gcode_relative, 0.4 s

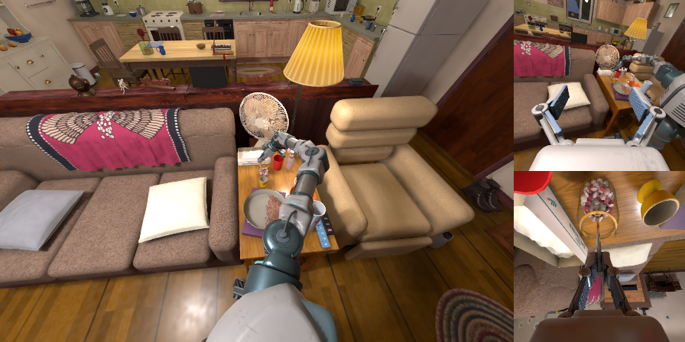R 269 -790 129, 51 12 -85, -23 97 0, 8. L 476 193 531, 6 -100 -7, -98 -7 17, 96. Base. Head -72 50. Camera 62 -77 913, 19 -61 -77, -95 -31 0

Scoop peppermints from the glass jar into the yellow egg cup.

T1 G91 G1 X0.0 Y0.0 Z0.0 A0.0 B0.0 C0.0 S0.0
